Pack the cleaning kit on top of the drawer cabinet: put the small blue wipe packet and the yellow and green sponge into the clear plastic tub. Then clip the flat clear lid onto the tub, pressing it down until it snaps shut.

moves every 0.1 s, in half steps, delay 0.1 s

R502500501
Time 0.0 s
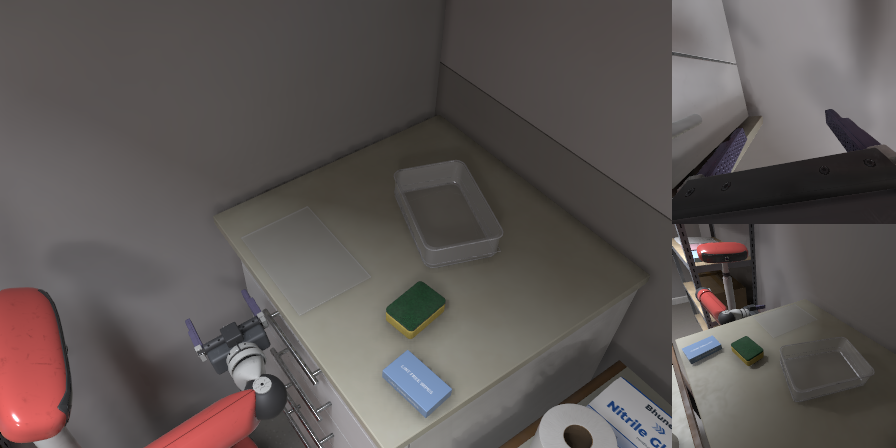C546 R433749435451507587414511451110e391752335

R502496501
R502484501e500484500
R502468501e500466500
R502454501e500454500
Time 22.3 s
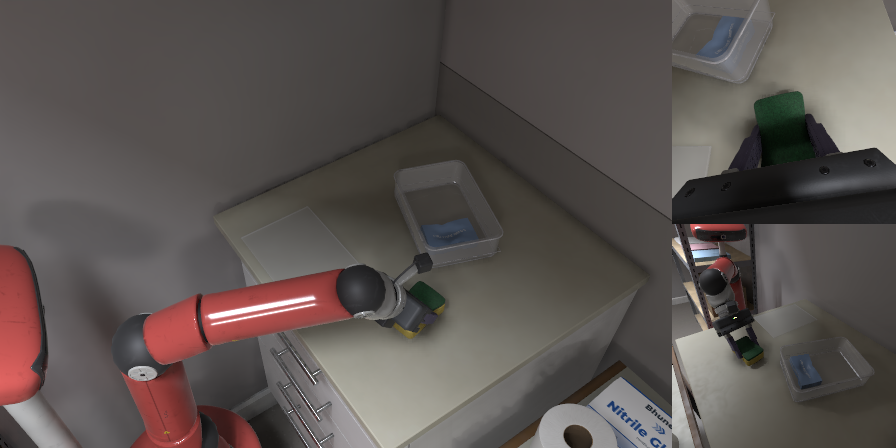C546 R530730419546578543568500427056e419705385

R499446494
R498428496
R500424507500504500500
R506430523501508498500
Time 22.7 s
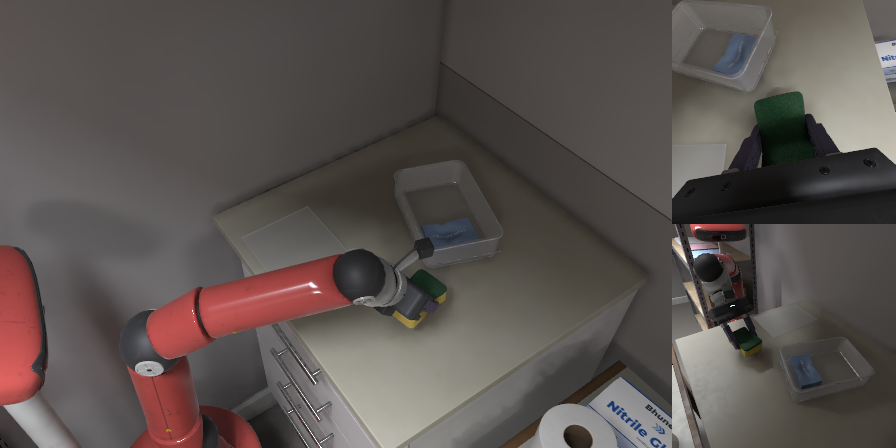C546 R530718418546578543568500427055e421705387

R512450554503516495500
R519470583504526493500
R522486607504532491500
R524494618504534491500
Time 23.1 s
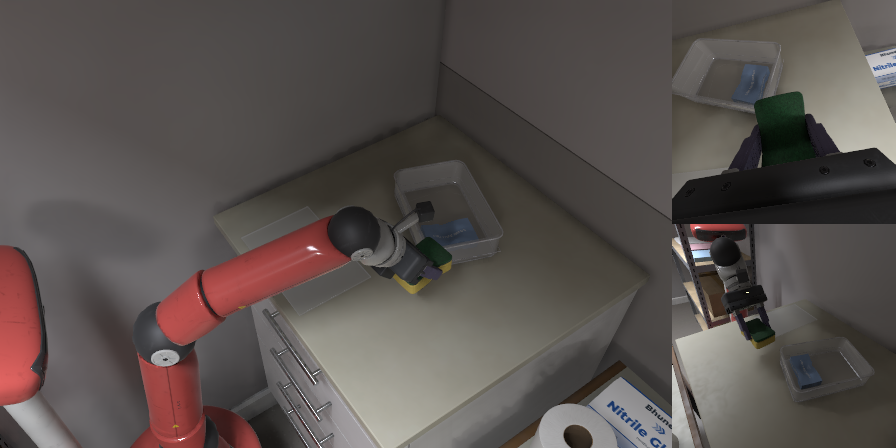C546 R533709430554575537557500418055e426706391

R525496621504534491500
R527498620504532491500
R529498618504526491500
R531496618506522492500
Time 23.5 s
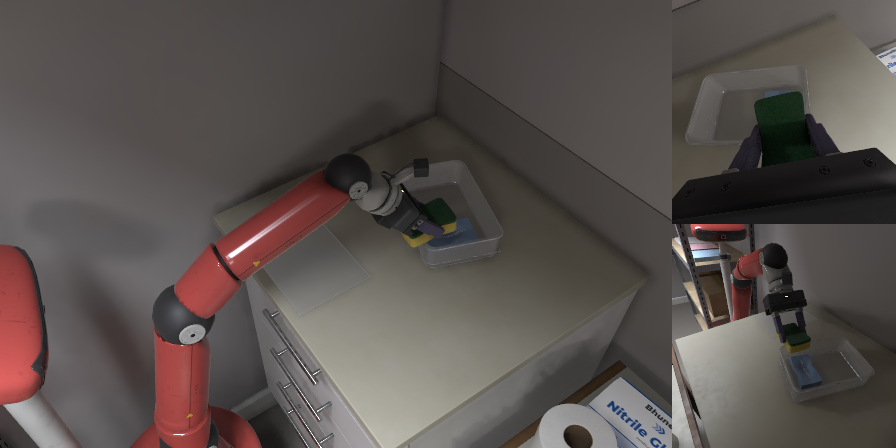C546 R538708455566571524536498407055e431707401

R532496609506518492500
R530498598504514493500
R523498573503510495500
R515498546503506495500
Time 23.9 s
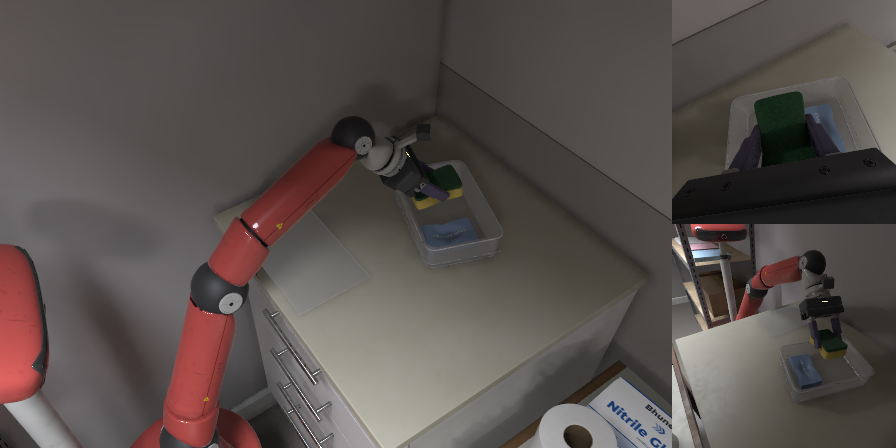C546 R544708477572567518525500403055e442714419

R505496521
R499496504501500498500
hold
hold
hold
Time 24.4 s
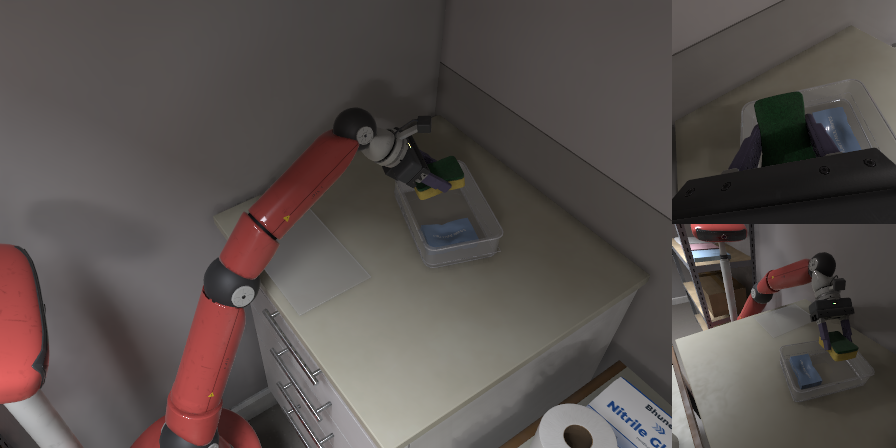C546 R546708481573566517523500403055e446717425

hold
R498498496
R498496496
hold
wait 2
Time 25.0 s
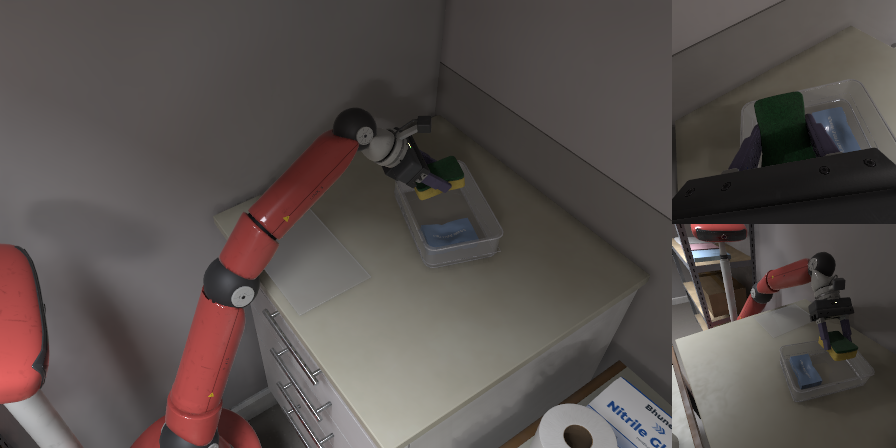C546 R546708481573566517523500403055e446717425

R499512497499500502500
R499528497498500506500
R498550496498500511500
R498564496497500515500
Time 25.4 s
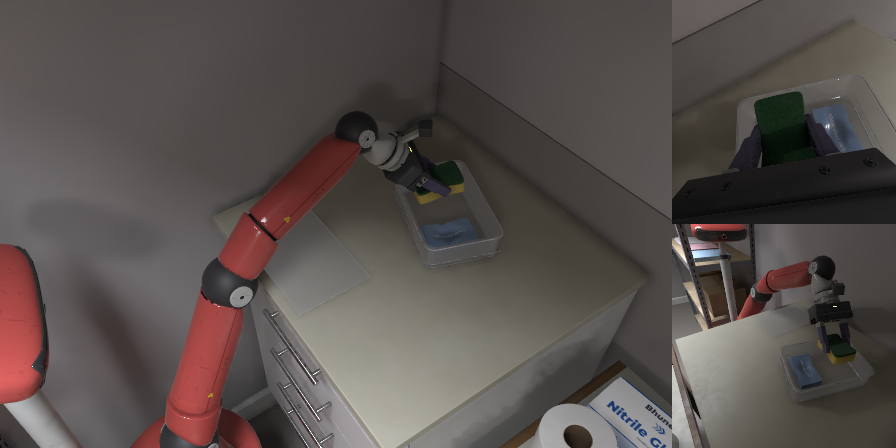C546 R546712481571568517523500403055e446717425

R498568496497500512500
R499562497498500511500
R497542498498500506500
R497522498501500503517
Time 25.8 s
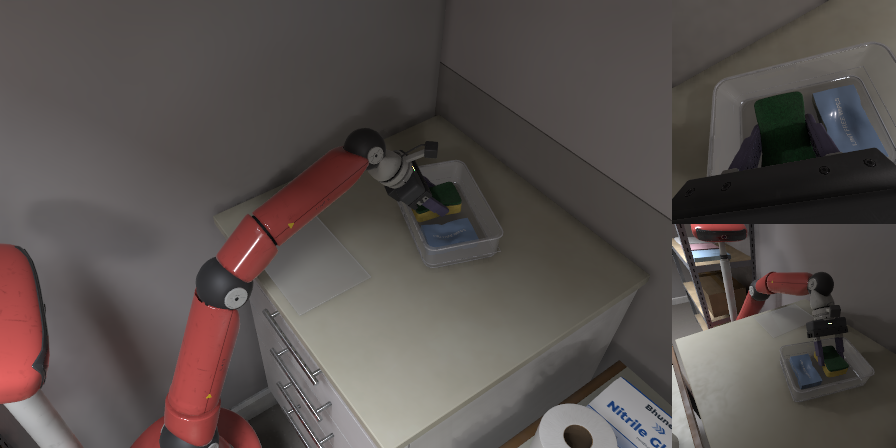C546 R546725481565574515523500403055e443715423

R498506499500500500500
R499500497
hold
hold
